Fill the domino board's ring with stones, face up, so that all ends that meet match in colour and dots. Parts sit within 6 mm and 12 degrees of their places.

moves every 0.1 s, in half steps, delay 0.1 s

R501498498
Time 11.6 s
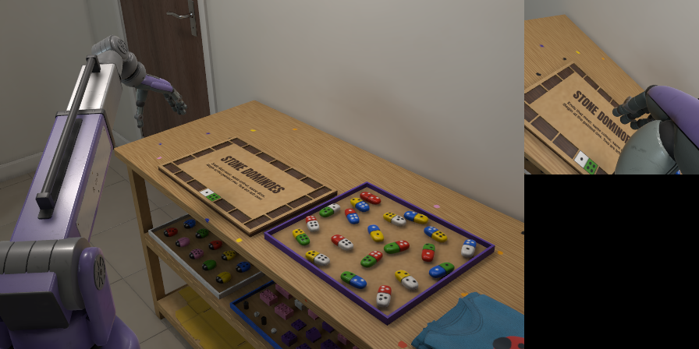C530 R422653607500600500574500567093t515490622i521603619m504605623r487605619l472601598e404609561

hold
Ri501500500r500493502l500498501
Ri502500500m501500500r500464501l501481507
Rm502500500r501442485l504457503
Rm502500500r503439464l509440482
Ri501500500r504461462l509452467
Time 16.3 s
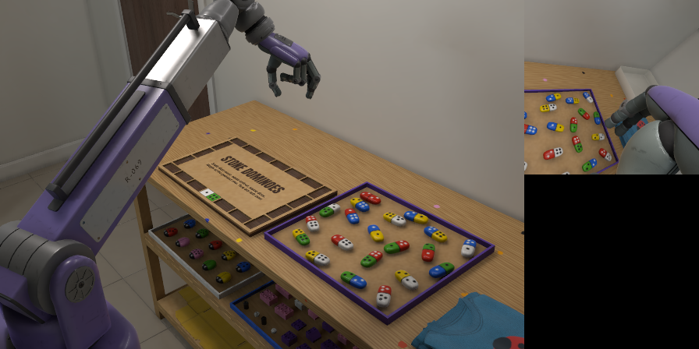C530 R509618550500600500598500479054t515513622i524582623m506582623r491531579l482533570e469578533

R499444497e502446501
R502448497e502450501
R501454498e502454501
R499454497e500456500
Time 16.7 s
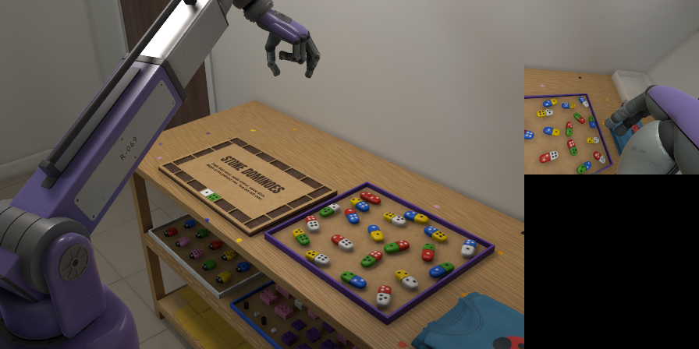C530 R509606550500600500598500479054t515513622i524582623m506582623r491531579l482533570e469567533

R499456497e500456500
R501458496e500460500
R501466496e500466500
R499478497
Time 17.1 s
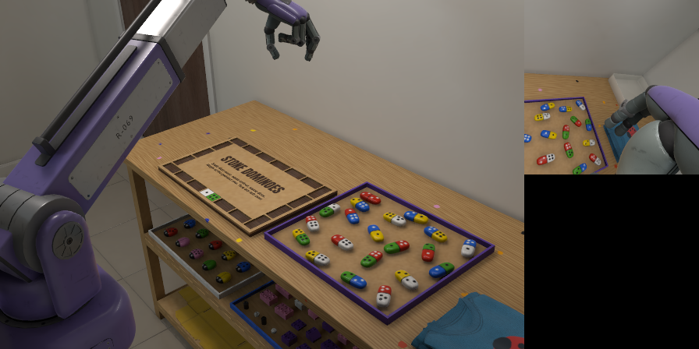C530 R508598550500600500598500479054t515513622i524582623m506582623r491531579l482533570e469558533

hold
hold
hold
hold
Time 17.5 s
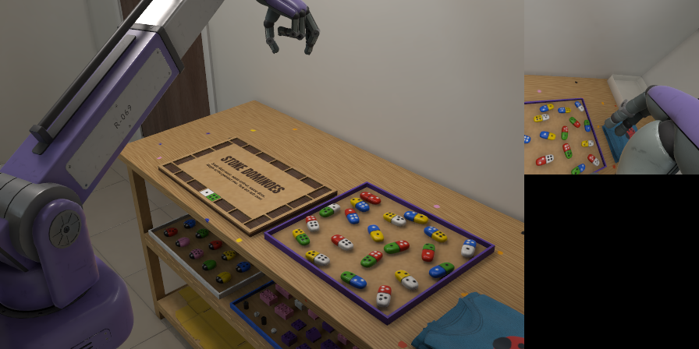C530 R508595550500600500598500479054t515513622i524582623m506582623r491531579l482533570e468555533

R502502497
R502512497
R499534497
R499556497500498500500
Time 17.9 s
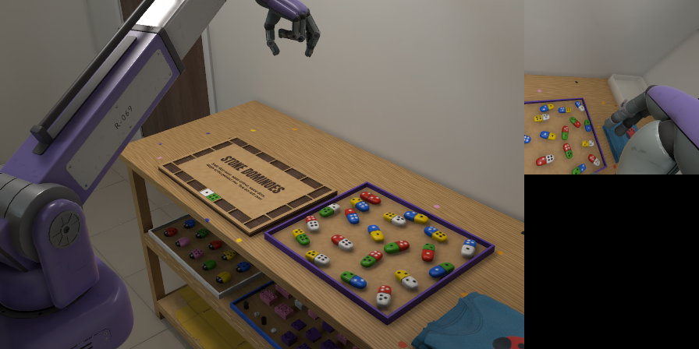C530 R509596550500600500598500479054t515513622i524582623m506582623r491531579l482533570e469556533

R499580497500490500500
R501594496500480500500
R501600496502462501500
R501600496502446501500
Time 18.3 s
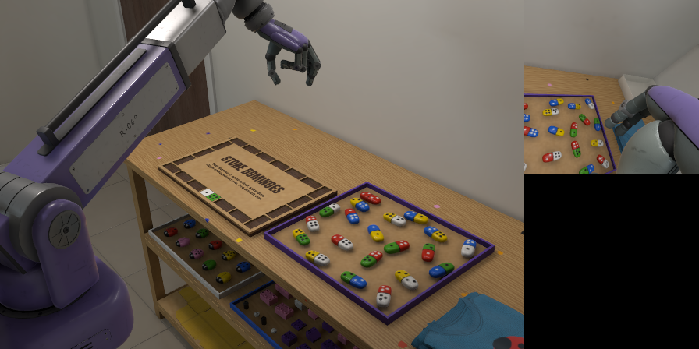C530 R509612550500600500599500486054t515513622i524582623m506582623r491531579l482533570e468570530

R501602498500432500500
R501604498500422500500
R502602497503420499500
R502602497503418499500
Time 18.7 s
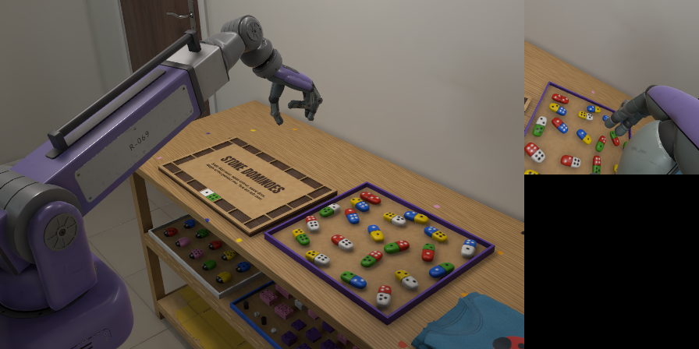C530 R509637550500600499592501539054t515513622i524582623m506582623r491531579l482533570e469589519

R501604498503416499500
R501606498502416501500
R501608498502418501500
R503610499502418501500
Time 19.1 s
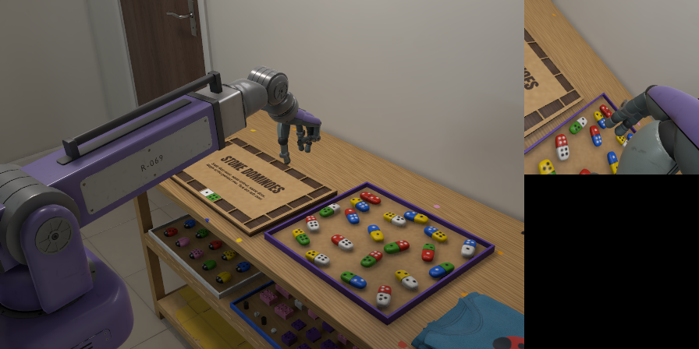C530 R509659550500600499554501584054t515513622i524582623m506582623r491531579l482533570e478607508

R503610499502416501500
R503610499502416501500
R503608499502416501500
R503604499502416501500
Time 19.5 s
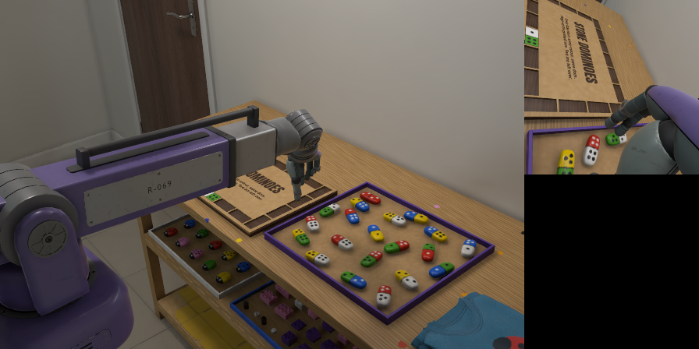C530 R509683551500600499498501600054t515513622i524582623m506582623r491531579l482533570e492627507

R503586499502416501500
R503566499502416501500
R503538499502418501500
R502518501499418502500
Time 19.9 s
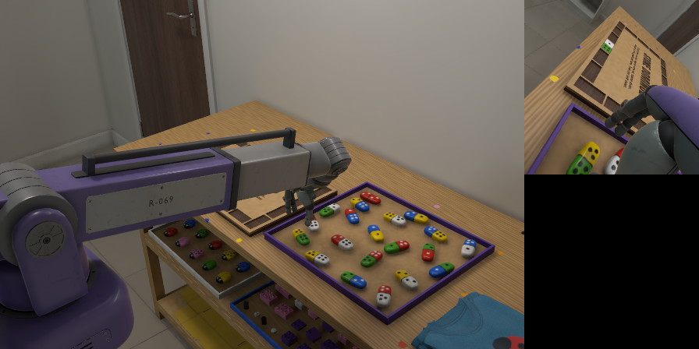C530 R509700551500600500442500581054t515513622i524582623m506582623r491531579l482533570e508643513

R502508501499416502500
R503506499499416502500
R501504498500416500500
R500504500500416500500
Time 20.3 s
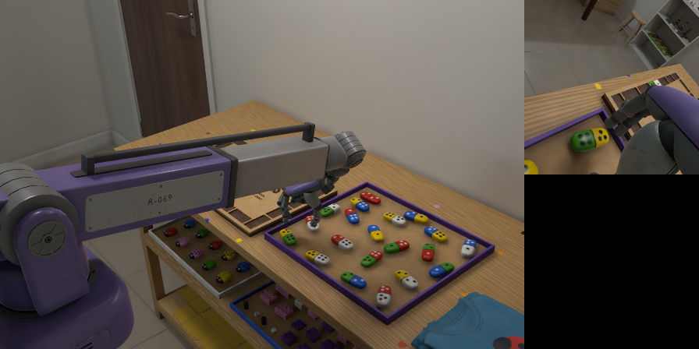C530 R510703551500600501406500534054t515513622i524582623m506582623r491531579l482533570e518647526

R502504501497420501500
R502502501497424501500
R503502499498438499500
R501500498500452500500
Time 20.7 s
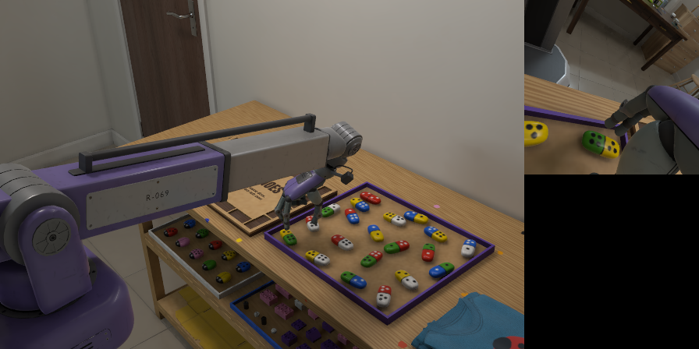C530 R510704551500600500402500480054t515513622i524582623m506582623r491531579l482533570e519648541

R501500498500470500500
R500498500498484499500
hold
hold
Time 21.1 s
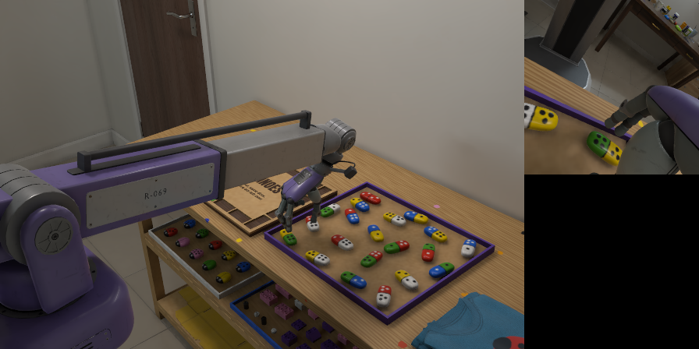C530 R510705551500600500408500462054t515513622i524582623m506582623r491531579l482533570e517649547

hold
R496498499t500503500i500498500m500497500
R489498502t500505500i500497500m500495500
R476496508502502501500t500504500i500497500
R469496510i500497500m500497500
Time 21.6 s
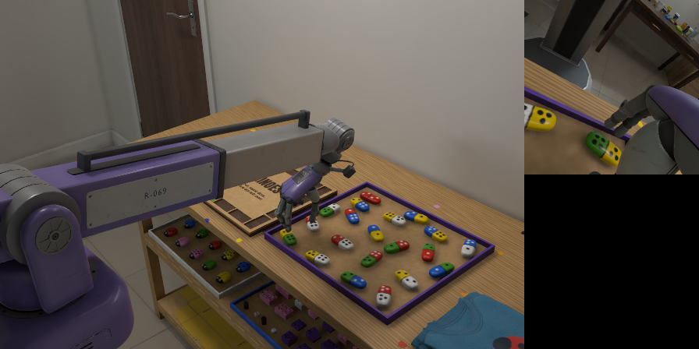C530 R509705551500600500408500461052t515514622i524582623m506581623r491531579l482533570e516649548

R473496508500502500500t500501500i500497500
R482496505t500501500i500497500
R490496501t500498500i500499500
Rt500507499i500495500m500495499r500499498l501500499
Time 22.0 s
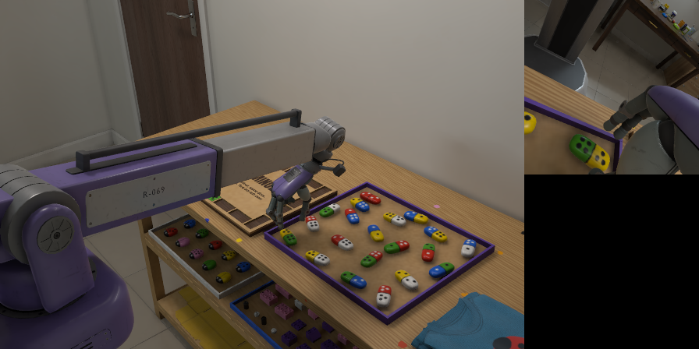C530 R504704554500600500407500462045t515518622i524578623m506577623r491531579l482533570e512648549

Rt500499500i500499500m500499500r500500499l500500501
R501498498t500502500i500498500m500499500l500500501
Rt500499501i500502500m500502501
R499506497i500501500
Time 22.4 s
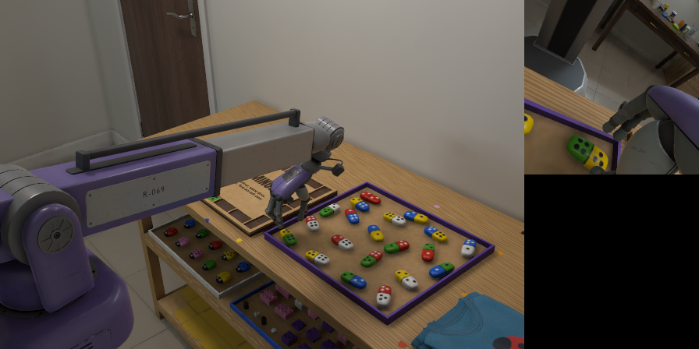C530 R503704554500600500407500463041t515519622i524575623m506575623r491531578l482532570e511648549

R498522499
R500534500
R501536498
R501528498
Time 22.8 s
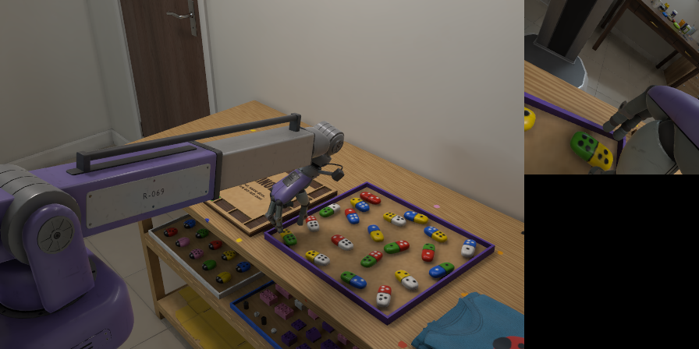C530 R503708554500600500407500462042t515519623i524576623m506576623r491532578l482532570e511652550

R499518497500498500500
R501508498
R507502500
R511498502
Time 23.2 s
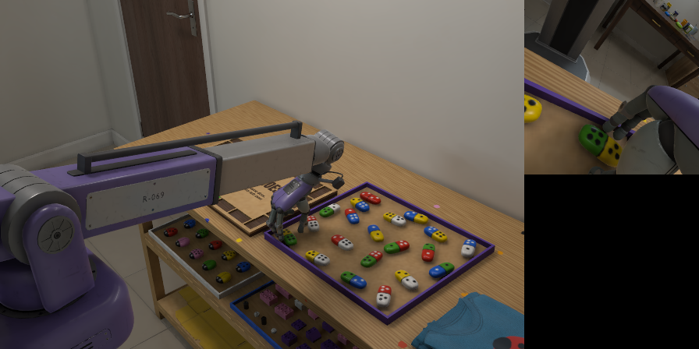C530 R503713554500600500408500462042t515519623i524576623m506576623r491532578l482532570e512656550

R511496502
R509498501
hold
R497498498
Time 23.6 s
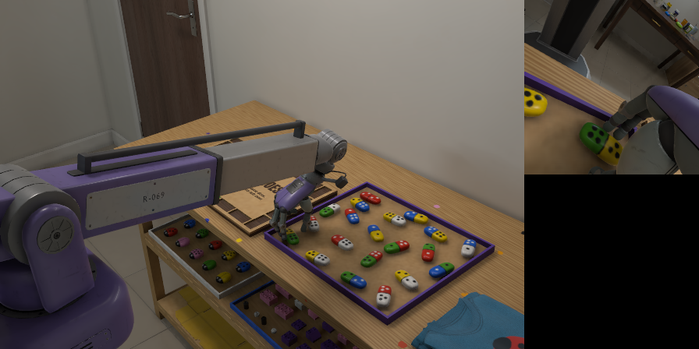C530 R505713555500600500408500462042t515519623i524576623m506576623r491532578l482532570e514656551

R491496496
R490496493
hold
hold
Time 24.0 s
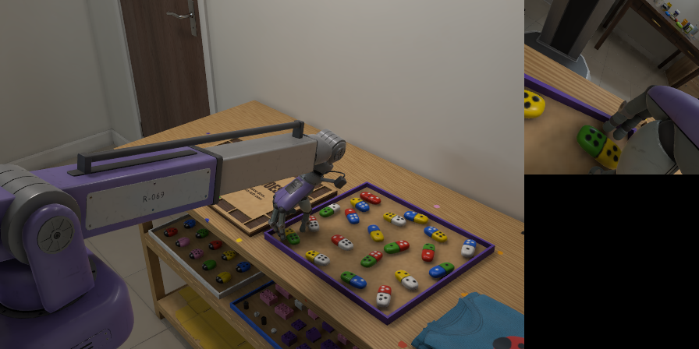C530 R504713555500600500408500462042t515519623i524576623m506576623r491532578l482532570e512656550

hold
R501500498500504500500
R501500498500508500500
R499502497500508500500
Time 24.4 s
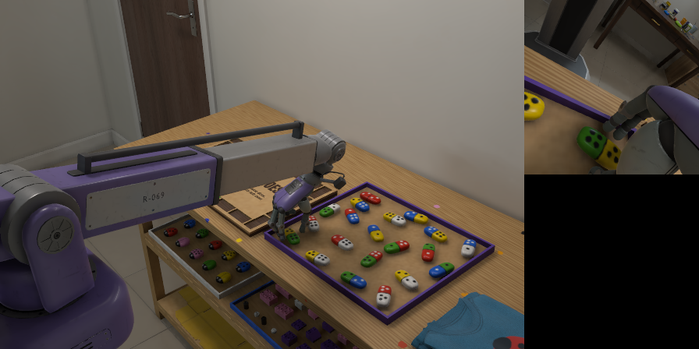C530 R504713554500600500407500463042t515519623i524576623m506576623r491532578l482532570e512656550

R499502497
R499502497
R501502498
R499502497
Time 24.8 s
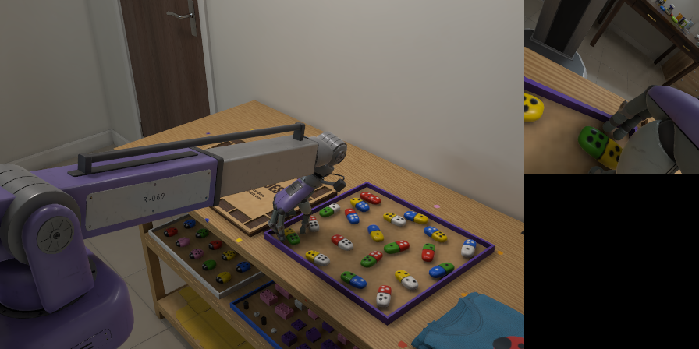C530 R504714554500600500406500466042t515519623i524576623m506576623r491532578l482532570e513657549

R499502497
R498502499
R500504500
R499504497
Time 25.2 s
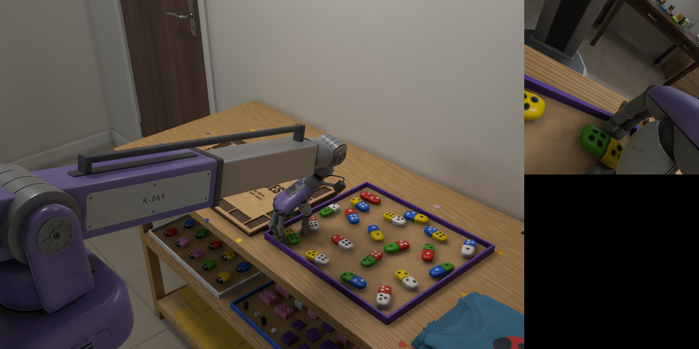C530 R504715554500600500406500466042t515519623i524576623m506576623r491532578l482532570e513658549

R499498497
Rt499499500
hold
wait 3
R498496496502504501500t500502500i500496500m500497500
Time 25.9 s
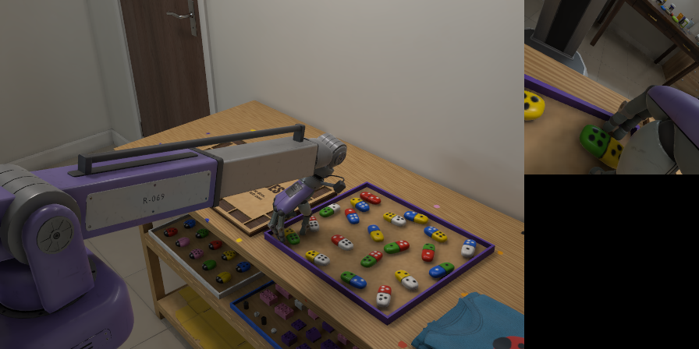C530 R504715554500600500406500466042t515519622i524576623m506576623r491532578l482532570e513658549

R494496494503506499500t500506500i500493500m500493500
Rt500509500i500493500m500491500
R497498498500502500500t500505500i500493500
R498498499t500505500i500494500m500494500
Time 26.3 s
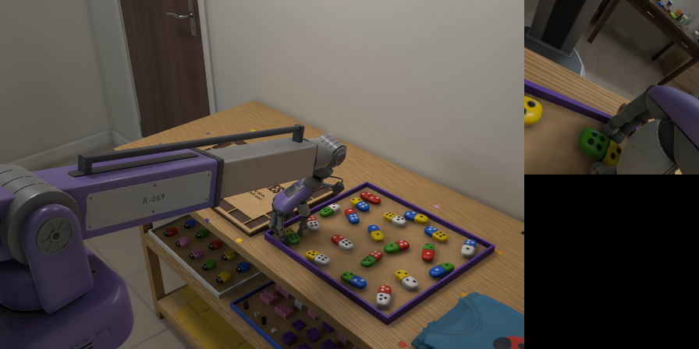C530 R504715554500600501405500468029t515525622i524569623m506569623r491532578l482532570e512658548

Rt500502499i500498500m500498499
Rt501507497i500497499m500496498r500499498l501500499
Rt501512496i499495498m500495497r500499496l502499496
Rt501513496i499494498m500494497
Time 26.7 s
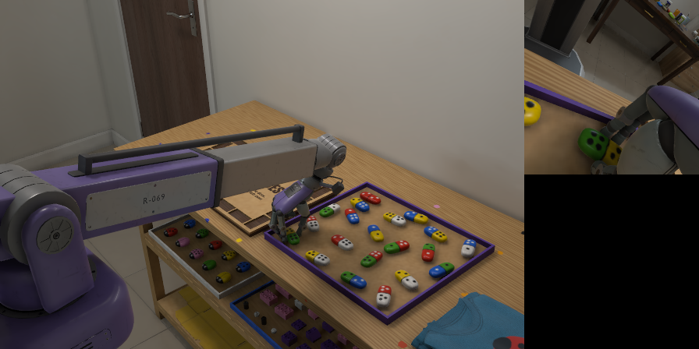C530 R503715554500600500405500469026t515526622i524567623m506567623r491531578l482532570e512658548

Rm500493498r500499496l502499496
Rr500499496l502499496
R499492497r500499496l501499496
R499486497m500494498r500499496l501499496
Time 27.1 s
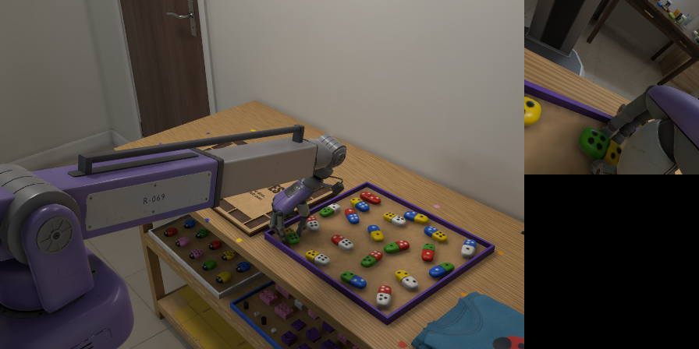C530 R503715554500600500405500469025t515527622i523566623m506566623r492530573l484531564e512658548

R498468499500504500500r500499496l501500496
R496444502500510500500r500499496
R489432509500522500500r500499496l500500498
R480440515500538500500r500499496l500500498
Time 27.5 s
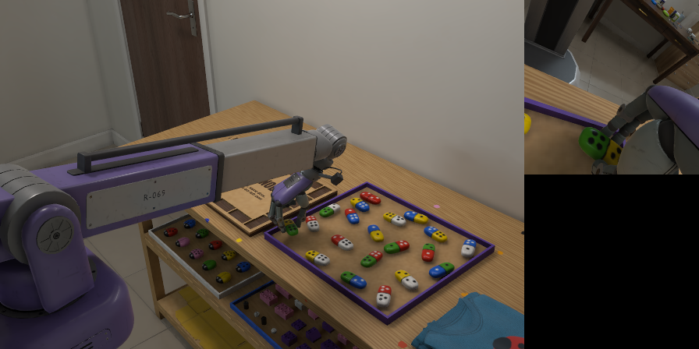C530 R503707555500600500404500474025t515527622i523566623m506566623r492529569l484530559e512652547

R472458524500556500500
R466478530502570501500r500500496l500501499
R461492536502578501500
R458498537502584501500
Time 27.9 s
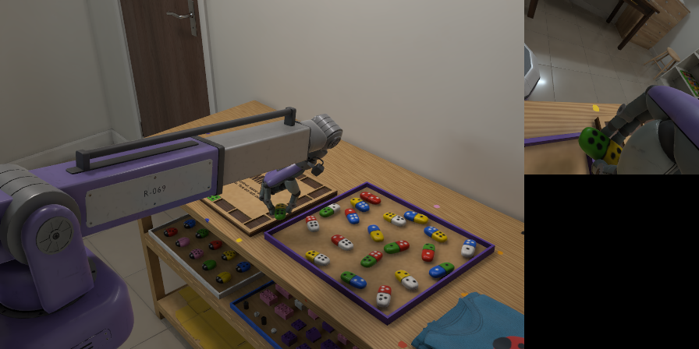C530 R497700561500600500401500516025t515527622i523566623m506566623r492528566l483531557e509644543

R458498537502584501500
R458496537502584501500
R458498537503582499500
R458498537501584498500
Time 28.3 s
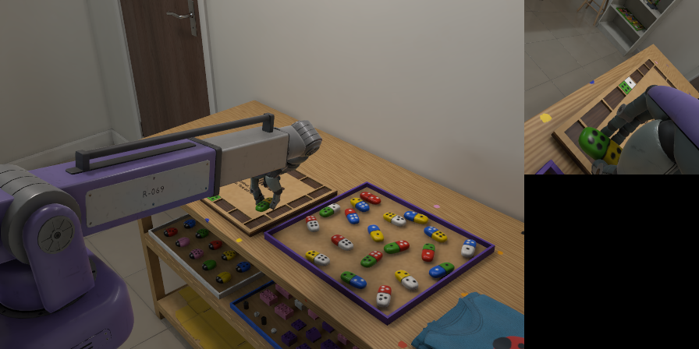C530 R488699569499600500427500569025t515527622i523566623m506566623r492528565l483531557e497644535

R458498537501584498500
R458498537503584499500
R458502537503584499500
R458504537501584498500
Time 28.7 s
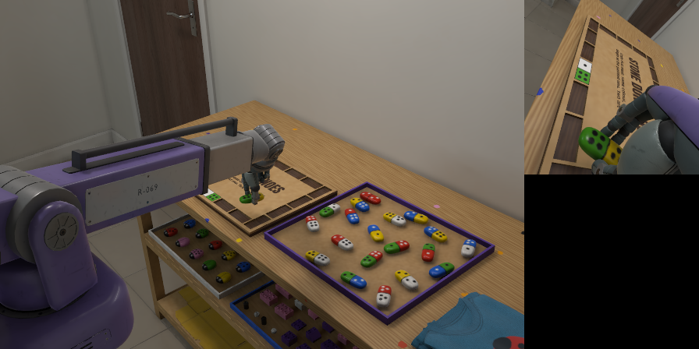C530 R479700577499600499480500598025t515527622i523566623m506566623r492528565l483531557e478643531

R460506538501582498500
R460510538501582498500
R458514537501580498500
R458516537501580498500
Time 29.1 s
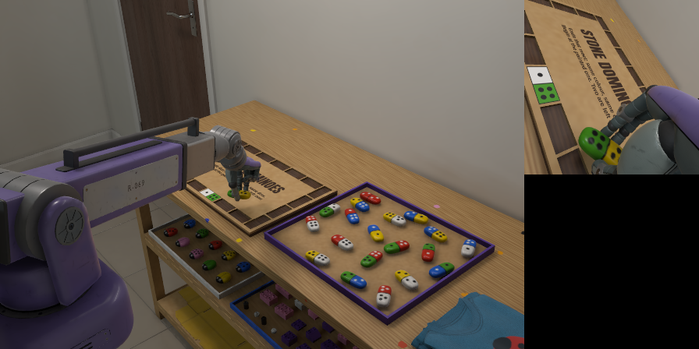C530 R472701584499600499532501595025t515527622i523566623m506566623r492528565l483531557e457644535

R466514533501570498500
R475512527502556497500
R481508518501538498500
R489504509501522498500
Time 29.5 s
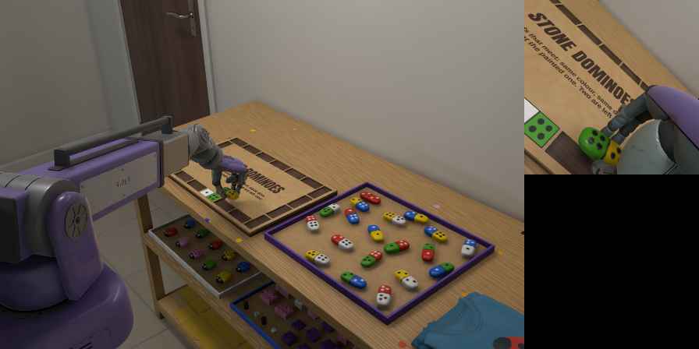C530 R464705592500600501576500565025t515527622i523566623m506566623r492528565l483531557e440647546

R496502502
R498500499500502500500
hold
hold
R497502498
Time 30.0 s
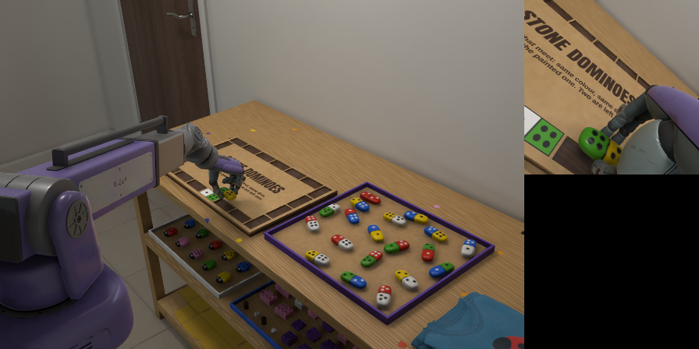C530 R463706593500600501580500560025t515527622i523566623m506566623r492528565l483531557e437648549

R492508497
R489514495
R489518495
R491518496
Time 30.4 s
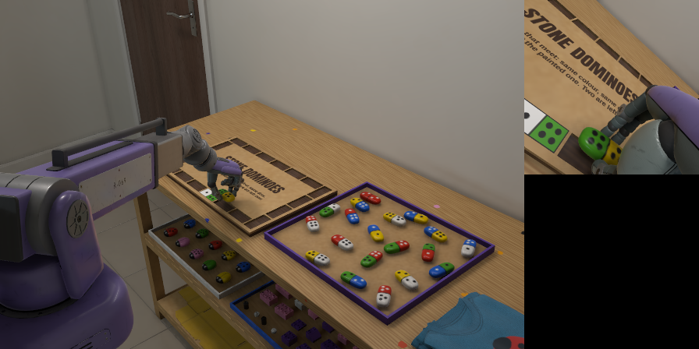C530 R462707593500600501580500560025t515527622i523566623m506566623r492528565l483531557e436650549

R495516497
R498512499t500512497m499493498r500501498
R501508498
hold
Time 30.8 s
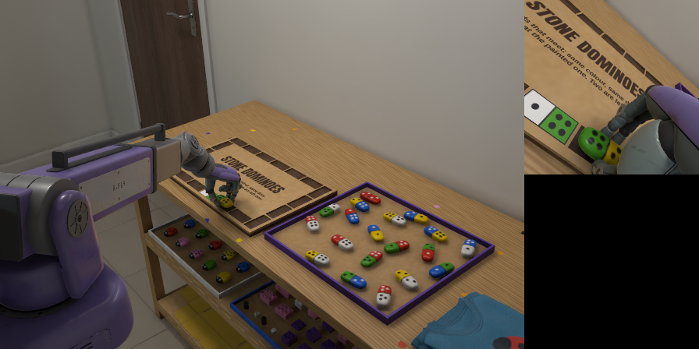C530 R461711592500600501580500560025t515527622i523566623m506566623r492528565l483531557e435653549

hold
hold
R500498500t500506499i500497500m500497499r500500499
Rt500500499i501500500m501500500r500499500l501500500
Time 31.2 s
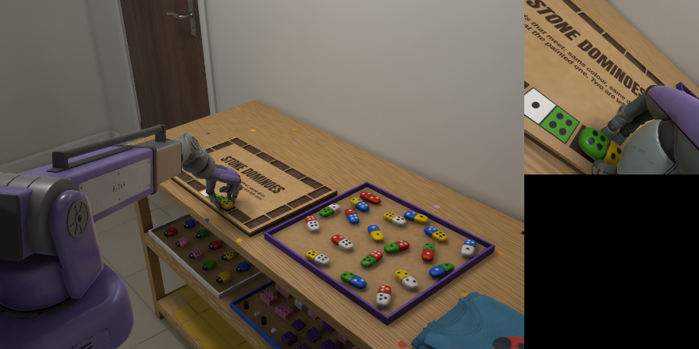C530 R461712592500600501580500560025t515527622i523566623m506566623r492529564l483531556e435654549

R498498499t500499500i500501500m500501500r499500500l501500500
R498496499r500500499l499500500
R499490497t500499500i499501500m499501500r500501500l499500500
R502482497t500498500i500503500m500503500r500500502l500500502
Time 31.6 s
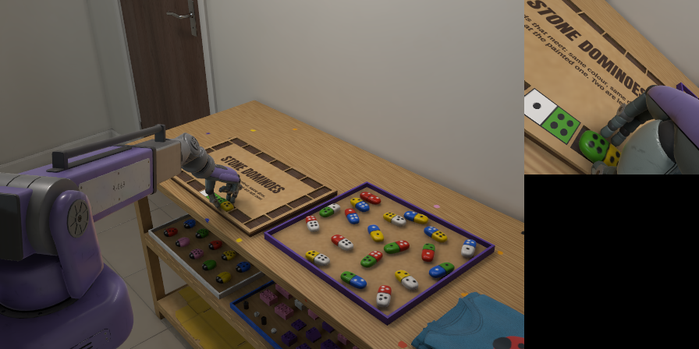C530 R460712593500600501580500560027t515525622i524567623m506567623r492529564l483531556e435654549

R507464493t500495500i500507500m500507500r500501505l501500505
R513448485t500494500i500508500m501508500r499501506l500500509
R530446467498498499500l500501510
R549458449498496499500t500498500r499501503
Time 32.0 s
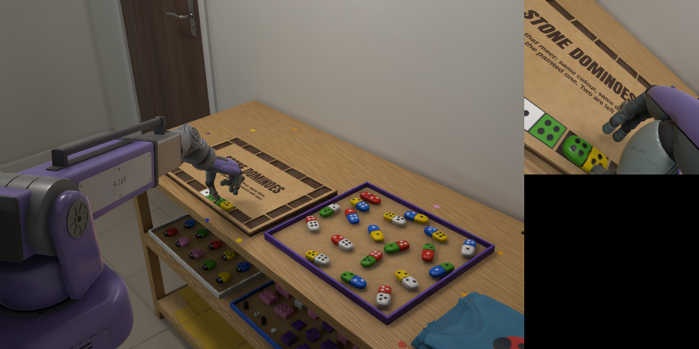C530 R462704591500600501580500560039t515520622i523574623m506575623r492530570l482531562e436648548

R567474429500494500500r500501503
R580490417500492500500r500501503
R590498406500492500500r500501503l500501502
R592500403500494500500l500501502
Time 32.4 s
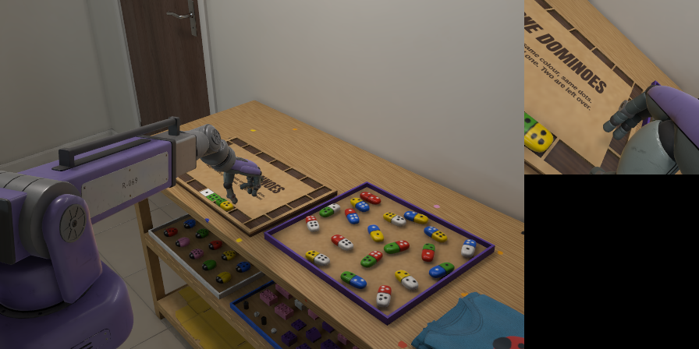C530 R475700578500600500577500564042t515519622i523576623m506576623r492531575l482531567e447643535

R593500401500494500500r500500502l500501502
R595500402500492500500
R592502405500492500500l500500502
R592506403498494499500
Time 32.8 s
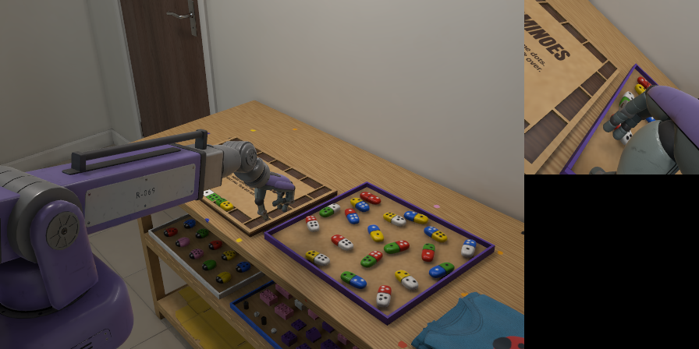C530 R494700558499600501574500568042t515519622i523576623m506576623r492531578l482532569e463643516

R590514406498494499500
R581522415499494497500
R566524431499494497500
R547522447
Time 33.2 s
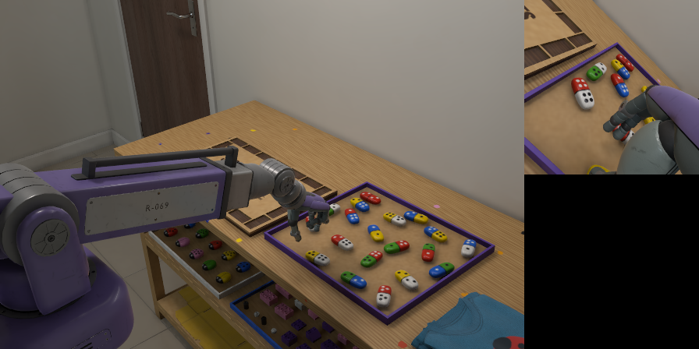C530 R514704537500600501570500572042t515519622i523576623m506576623r492531578l481532570e479645500

R528514468498498499500
R516506484
hold
R499500497500500500500
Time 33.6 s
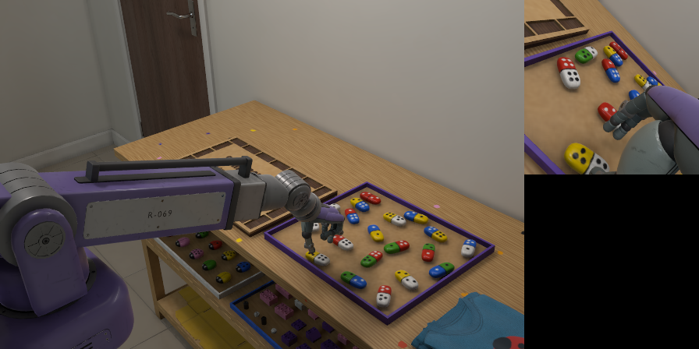C530 R520706531500600500569500573042t515519622i523576623m506576623r492531578l481532570e485648494

hold
hold
R500498500
hold
hold
R500498500
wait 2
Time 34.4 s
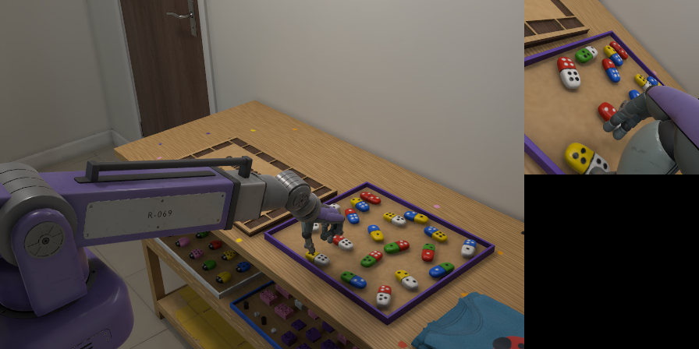C530 R520706532500600500569500573042t515519622i523576623m506576623r492531578l481532570e485648494

hold
R500508500500498500500
R500520500
R500524500500498500500
R500522500500498500500
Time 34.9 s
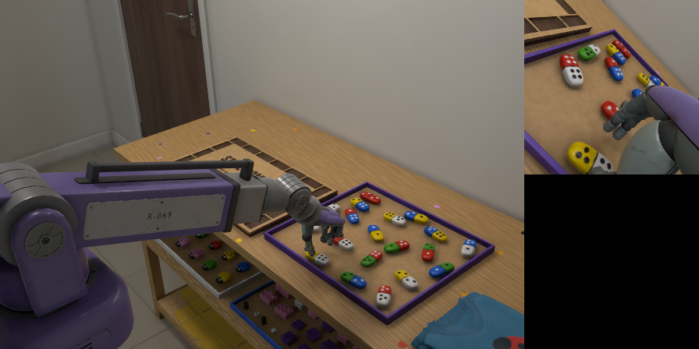C530 R520709532500600500568500573042t515519622i523576623m506576623r492531578l481532570e485650494

R500516500
R500508500
R507502504
R512500511
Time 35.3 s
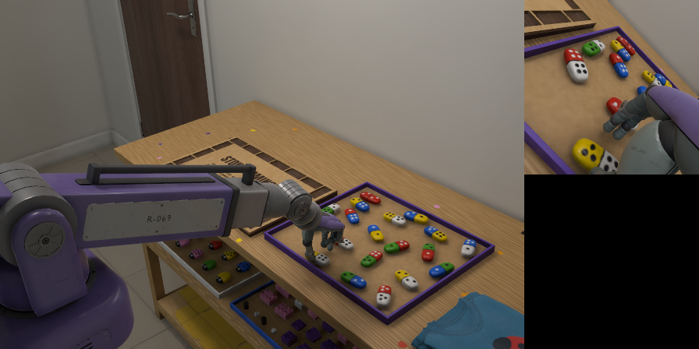C530 R520712532500600500567500574042t515519622i523576623m506576623r492531578l481532570e486653495

R514498514
R513498513
R507498507
hold
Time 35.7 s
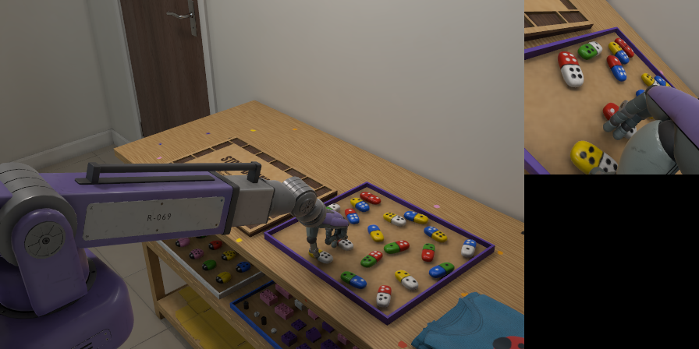C530 R523712535500600500567500574042t515519622i523576623m506576623r492531578l481532570e488653497

R493498493
R487498487t501500500
R491498489
hold
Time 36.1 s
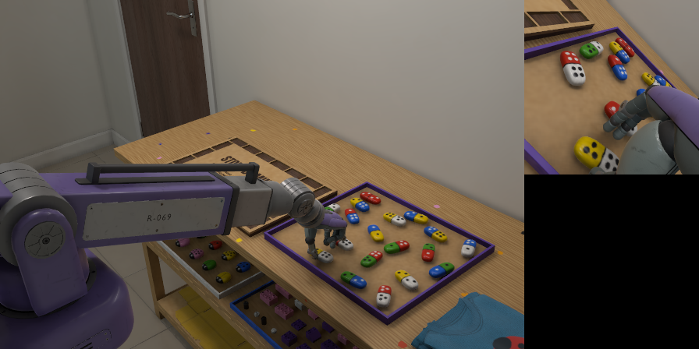C530 R522712534500600500567500574042t515519622i523576623m506576623r492531578l481532570e487653496

hold
R499504497500498500500
R499510497
R499510497
R501506498
